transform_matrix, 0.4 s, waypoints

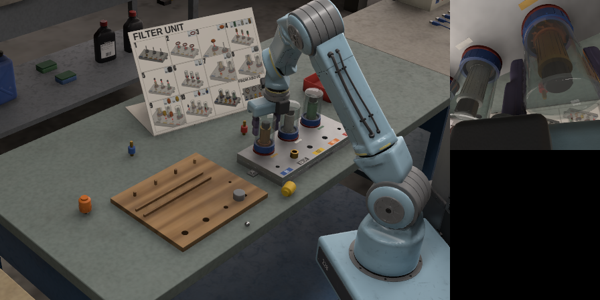R 176 -453 951, 0 -1 -100, 98 21 0, 52. Base. Camera 802 1040 1918, -26 -80 -55, -96 29 4
matrix: -0.210 0.978 -0.001 0.176 0.978 0.210 -0.006 -0.453 -0.006 -0.002 -1.000 0.951; gripper: 0.052
base: 0.000 0.000 0.000

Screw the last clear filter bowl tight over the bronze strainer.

matrix: -0.218 0.976 0.000 0.173 0.976 0.218 -0.005 -0.454 -0.005 -0.001 -1.000 0.952; gripper: 0.063
